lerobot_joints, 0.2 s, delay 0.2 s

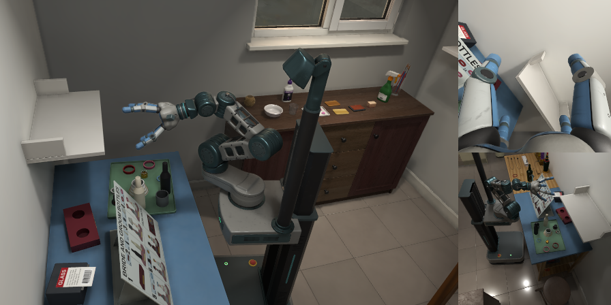R joints 38 7 -65 143 -55 24 81, 497 -39 456, 95 12 -29, 22 -93 31, 160, tips 0 -93 158, 93 0 158, 0 93 158, -93 0 158. Torso joints 590. Base. Camera 336 1115 1211, -13 -79 -60, -99 10 8
{"j1.pos": 37.5, "j2.pos": 6.8, "j3.pos": -64.6, "j4.pos": 143.0, "j5.pos": -55.2, "j6.pos": 23.8, "j7.pos": 81.0, "grip.pos": 100, "thumb_x.pos": 0.0, "thumb_y.pos": -93.3, "thumb_z.pos": 157.6, "index_x.pos": 93.1, "index_y.pos": 0.0, "index_z.pos": 157.6, "middle_x.pos": 0.0, "middle_y.pos": 93.1, "middle_z.pos": 157.6, "ring_x.pos": -93.1, "ring_y.pos": 0.0, "ring_z.pos": 157.6, "t1.pos": 589.5, "forward.pos": 0.0, "left.pos": 0.0, "turn_left.pos": 0.0}

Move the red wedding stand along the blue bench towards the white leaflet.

{"j1.pos": 37.7, "j2.pos": 6.7, "j3.pos": -64.6, "j4.pos": 143.0, "j5.pos": -55.2, "j6.pos": 23.8, "j7.pos": 81.0, "grip.pos": 100, "thumb_x.pos": 0.0, "thumb_y.pos": -93.3, "thumb_z.pos": 157.6, "index_x.pos": 93.1, "index_y.pos": 0.0, "index_z.pos": 157.6, "middle_x.pos": 0.0, "middle_y.pos": 93.1, "middle_z.pos": 157.6, "ring_x.pos": -93.1, "ring_y.pos": 0.0, "ring_z.pos": 157.6, "t1.pos": 589.5, "forward.pos": 6.3, "left.pos": 0.4, "turn_left.pos": 7.7}
